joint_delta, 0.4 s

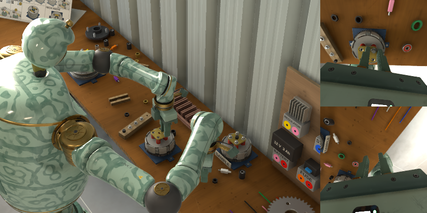R joints 107 82 -96 118 -124 112 44, 401 -403 151, -1 0 -100, -71 -71 0, 26. L joints 85 -10 -80 73 114 -120 -69, 447 -119 96, -1 0 -100, -19 -98 0, 20. Torso joints 287. Base. Camera -287 -1234 1363, 41 64 -65, 82 -57 -4

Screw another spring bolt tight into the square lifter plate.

L514502502505519492512500 B500500500
